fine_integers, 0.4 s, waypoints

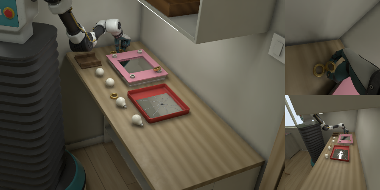R 546 -365 26, 0 0 -100, 94 -34 0, 35, tips 15 22 124, 24 71 125, 6 71 125, -10 40 61, -21 40 55. Base. Camera -1412 -765 1033, 83 10 -55, 16 -98 6
54626,-36545,2574,25703,18052,-101,3457,1511,2172,12415,2379,7145,12542,608,7113,12524,-958,4018,6054,-2090,3975,5463,0,0,0

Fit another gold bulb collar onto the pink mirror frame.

54575,-36559,4812,25704,18059,-98,2010,1611,3833,12027,2267,6185,12344,595,6274,12290,-960,4071,5781,-2100,4068,5231,2,8,2
